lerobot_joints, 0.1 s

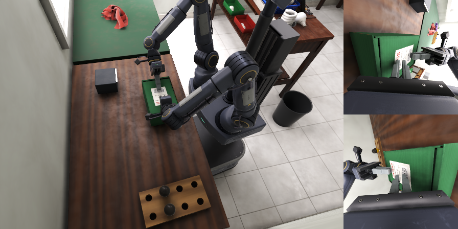R joints -12 10 -20 120 49 58 -30, 386 -97 112, 14 81 -56, -8 -56 -83, 7. L joints -45 32 -46 107 61 74 -38, 400 -6 111, -13 -81 -57, -10 -56 82, 6. Torso joints 353. Camera 636 579 944, -25 -50 -83, -92 38 5
{"right_j1.pos": -11.8, "right_j2.pos": 10.2, "right_j3.pos": -20.0, "right_j4.pos": 120.0, "right_j5.pos": 48.6, "right_j6.pos": 57.6, "right_j7.pos": -30.3, "right_grip.pos": 7, "left_j1.pos": -44.7, "left_j2.pos": 32.1, "left_j3.pos": -45.8, "left_j4.pos": 107.2, "left_j5.pos": 61.1, "left_j6.pos": 74.0, "left_j7.pos": -37.8, "left_grip.pos": 6, "t1.pos": 353.3}

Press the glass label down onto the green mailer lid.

{"right_j1.pos": -11.7, "right_j2.pos": 9.0, "right_j3.pos": -20.5, "right_j4.pos": 119.5, "right_j5.pos": 46.8, "right_j6.pos": 58.5, "right_j7.pos": -28.7, "right_grip.pos": 8, "left_j1.pos": -45.3, "left_j2.pos": 31.3, "left_j3.pos": -46.2, "left_j4.pos": 106.9, "left_j5.pos": 60.1, "left_j6.pos": 74.1, "left_j7.pos": -36.4, "left_grip.pos": 8, "t1.pos": 353.0}
